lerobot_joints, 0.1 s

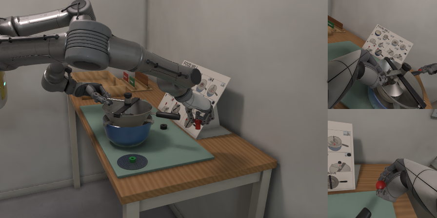R joints 87 69 -104 74 -89 26 -116, 780 -346 143, 18 40 -90, 91 -42 0, 21, tips 16 33 134, 25 71 135, 6 70 135, -11 44 63. L joints 110 13 -104 124 -147 98 27, 501 -112 168, 55 -68 -50, -78 -63 -1, 0, tips 18 -45 134, 18 -55 135, 7 -47 70, -11 -45 61. Torso joints 743. Base. Camera 220 -1248 560, 40 85 -34, 91 -41 4
{"right_j1.pos": 87.1, "right_j2.pos": 69.0, "right_j3.pos": -103.7, "right_j4.pos": 74.1, "right_j5.pos": -89.0, "right_j6.pos": 25.9, "right_j7.pos": -115.8, "right_grip.pos": 21, "right_thumb_x.pos": 15.7, "right_thumb_y.pos": 32.8, "right_thumb_z.pos": 133.6, "right_index_x.pos": 25.5, "right_index_y.pos": 71.2, "right_index_z.pos": 135.1, "right_middle_x.pos": 5.9, "right_middle_y.pos": 69.7, "right_middle_z.pos": 134.8, "right_ring_x.pos": -10.7, "right_ring_y.pos": 44.4, "right_ring_z.pos": 62.6, "left_j1.pos": 110.0, "left_j2.pos": 12.9, "left_j3.pos": -103.8, "left_j4.pos": 124.2, "left_j5.pos": -146.6, "left_j6.pos": 97.6, "left_j7.pos": 26.7, "left_grip.pos": 0, "left_thumb_x.pos": 17.6, "left_thumb_y.pos": -44.7, "left_thumb_z.pos": 133.8, "left_index_x.pos": 18.0, "left_index_y.pos": -54.9, "left_index_z.pos": 134.9, "left_middle_x.pos": 6.8, "left_middle_y.pos": -47.3, "left_middle_z.pos": 70.0, "left_ring_x.pos": -10.7, "left_ring_y.pos": -45.1, "left_ring_z.pos": 61.3, "t1.pos": 743.1, "forward.pos": 0.0, "left.pos": 0.0, "turn_left.pos": 0.0}

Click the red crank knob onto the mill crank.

{"right_j1.pos": 89.0, "right_j2.pos": 72.4, "right_j3.pos": -100.6, "right_j4.pos": 76.7, "right_j5.pos": -82.5, "right_j6.pos": 29.4, "right_j7.pos": -125.3, "right_grip.pos": 5, "right_thumb_x.pos": 19.7, "right_thumb_y.pos": 72.9, "right_thumb_z.pos": 114.2, "right_index_x.pos": 22.6, "right_index_y.pos": 49.9, "right_index_z.pos": 127.5, "right_middle_x.pos": 5.4, "right_middle_y.pos": 49.6, "right_middle_z.pos": 125.4, "right_ring_x.pos": -10.7, "right_ring_y.pos": 44.6, "right_ring_z.pos": 61.6, "left_j1.pos": 110.0, "left_j2.pos": 13.0, "left_j3.pos": -103.8, "left_j4.pos": 124.2, "left_j5.pos": -146.5, "left_j6.pos": 97.6, "left_j7.pos": 26.7, "left_grip.pos": 0, "left_thumb_x.pos": 19.3, "left_thumb_y.pos": -63.0, "left_thumb_z.pos": 126.1, "left_index_x.pos": 22.2, "left_index_y.pos": -36.1, "left_index_z.pos": 126.1, "left_middle_x.pos": 6.8, "left_middle_y.pos": -48.3, "left_middle_z.pos": 68.0, "left_ring_x.pos": -10.7, "left_ring_y.pos": -46.1, "left_ring_z.pos": 60.4, "t1.pos": 742.8, "forward.pos": 0.0, "left.pos": 0.0, "turn_left.pos": 0.0}
